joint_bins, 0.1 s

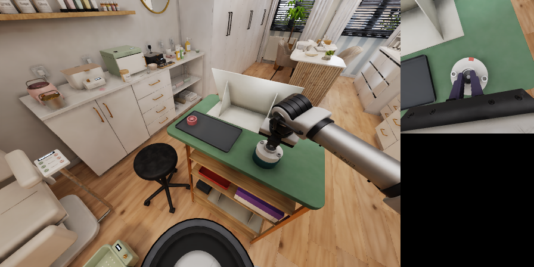R joints 107 105 -76 126 -93 80 64, 595 -303 112, 33 -29 -90, -65 -76 0, 15. Torso joints 604. Base. Camera 253 -4 500, 72 -3 -69, -5 -100 0

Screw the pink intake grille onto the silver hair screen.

121 131 130 124 134 131 119 34 128 128 128 128
